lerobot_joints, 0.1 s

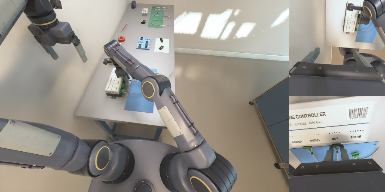R joints -41 87 14 18 -37 99 -43, 529 182 894, 0 -21 -98, 100 0 0, 21. L joints 2 1 0 77 -20 101 -5, 375 344 1174, 0 0 -100, 0 -100 0, 110. Torso joints 472. Camera 42 8 1473, 54 7 -84, 13 -99 0
{"right_j1.pos": -40.9, "right_j2.pos": 87.4, "right_j3.pos": 14.2, "right_j4.pos": 17.7, "right_j5.pos": -37.1, "right_j6.pos": 98.9, "right_j7.pos": -43.3, "right_grip.pos": 20, "left_j1.pos": 1.6, "left_j2.pos": 1.2, "left_j3.pos": 0.4, "left_j4.pos": 77.1, "left_j5.pos": -20.4, "left_j6.pos": 100.5, "left_j7.pos": -5.2, "left_grip.pos": 100, "t1.pos": 472.1}

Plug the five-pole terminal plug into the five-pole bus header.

{"right_j1.pos": -41.7, "right_j2.pos": 88.6, "right_j3.pos": 14.9, "right_j4.pos": 14.9, "right_j5.pos": -36.2, "right_j6.pos": 98.8, "right_j7.pos": -43.6, "right_grip.pos": 0, "left_j1.pos": 1.7, "left_j2.pos": 1.2, "left_j3.pos": 0.3, "left_j4.pos": 77.2, "left_j5.pos": -20.3, "left_j6.pos": 100.4, "left_j7.pos": -5.3, "left_grip.pos": 100, "t1.pos": 472.1}
